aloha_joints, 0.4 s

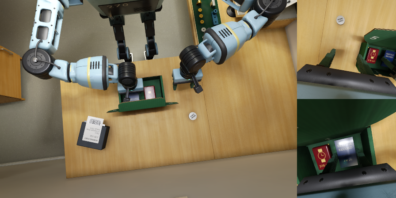R joints 112 21 -100 105 -108 79 -92, 487 -44 925, 26 0 -97, -2 -100 0, 55. L joints 122 46 -98 116 -97 81 -110, 492 189 1011, 26 -2 -96, -1 -100 2, 67. Torso joints 447. Base. Camera 635 16 1827, -13 1 -99, 14 99 0
[2.137, 0.796, -1.702, 2.018, -1.700, 1.407, -1.914, 0.61, 1.963, 0.359, -1.754, 1.826, -1.876, 1.379, -1.606, 0.50, 0.447, 0.000, 0.000, 0.000]

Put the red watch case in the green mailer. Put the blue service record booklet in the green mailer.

[2.101, 0.766, -1.697, 1.678, -1.669, 1.364, -2.221, 0.61, 1.921, 0.355, -1.784, 1.813, -1.927, 1.343, -1.598, 0.47, 0.447, 0.000, 0.000, 0.000]
